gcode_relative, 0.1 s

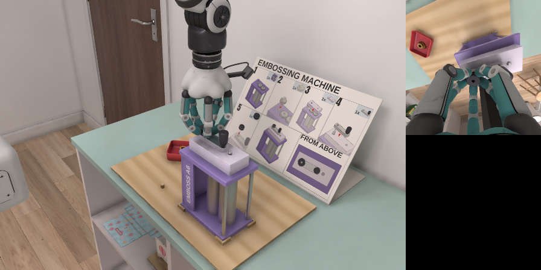R 574 -8 245, 0 0 -100, -97 -25 0, 22, tips 0 -19 146, 18 -6 146, 11 15 147, -11 15 146, -19 -6 147. Base. Camera 74 -512 653, 60 61 -52, 72 -69 1

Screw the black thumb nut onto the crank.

G91 G1 X0.0 Y0.0 Z0.0 A0.0 B0.0 C0.0 S7.0
M100 (index) 0.9 1.0 -0.1
M100 (little) 0.3 -1.4 0.0
